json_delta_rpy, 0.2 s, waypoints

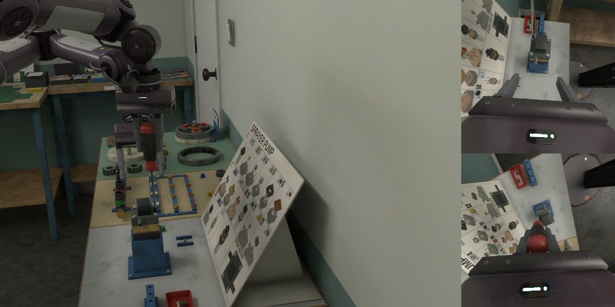R 485 41 297, 0 -1 -100, -98 21 0, 29. L 455 167 188, 4 -57 -82, -100 -7 0, 78. Base. Camera 548 -1034 646, 9 94 -33, 99 -11 -3

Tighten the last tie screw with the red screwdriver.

{"right": {"position": {"x": -0.4, "y": 0.1, "z": -1.1}, "rotation": {"roll": -0.1, "pitch": 0.0, "yaw": -22.5}, "grip": 0.00}, "left": {"position": {"x": 0.4, "y": 0.0, "z": -0.1}}, "base": {"forward": -0.1, "left": 0.1, "turn_left": 0.0}}
